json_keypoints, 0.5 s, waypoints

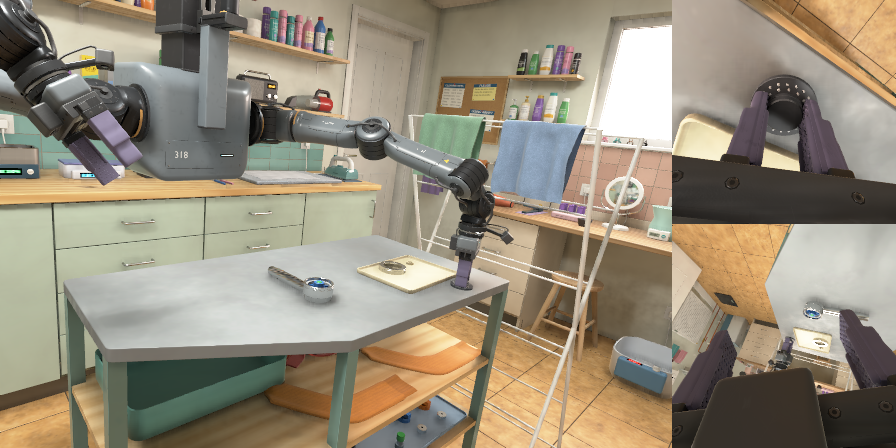R 410 -359 288, 38 51 -77, -91 8 -40, 94. L 656 411 18, 0 0 -100, 26 -97 0, 29. Base. Camera 1055 -629 380, -62 75 -23, 76 65 10
{"right": {"points": [363.6, -419.7, 380.6, 461.6, -363.4, 310.9, 357.7, -354.7, 264.9]}, "left": {"points": [656.0, 411.2, 138.5, 662.3, 387.3, 18.5, 649.4, 435.0, 18.5]}, "base": [0.0, 0.0, 0.000]}

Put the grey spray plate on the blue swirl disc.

{"left": {"points": [644.1, 390.0, 198.8, 646.0, 380.3, 78.8, 642.4, 400.0, 78.8]}}
